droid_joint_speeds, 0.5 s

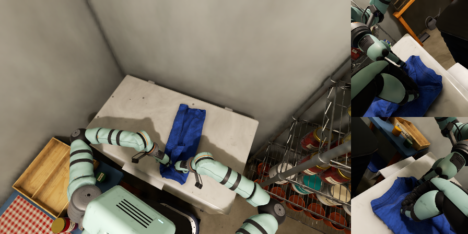R joints 72 45 -56 121 110 -78 12, 367 0 73, -7 -1 -100, -10 99 0, 0, tips 13 34 104, 17 45 105, 4 46 105. L joints 64 65 -51 131 111 -71 10, 364 91 76, -7 0 -100, -7 100 0, 2, tips 12 -32 104, 18 -46 105, 3 -47 105. Torso joints 185. Base. Camera 217 -120 966, 40 27 -88, 42 -90 -8

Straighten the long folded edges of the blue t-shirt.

[-0.12, -0.03, -0.03, -0.03, -0.11, 0.06, -0.09, 0.97, 0.000, -0.008, 0.004, 0.000, 0.003, 0.002, 0.000, 0.000, 0.000, -0.11, -0.05, -0.05, -0.03, -0.15, 0.05, -0.06, 0.98, 0.000, 0.000, 0.000, 0.000, 0.000, 0.000, 0.000, 0.000, 0.000, 0.000, 0.000, 0.000, 0.000]
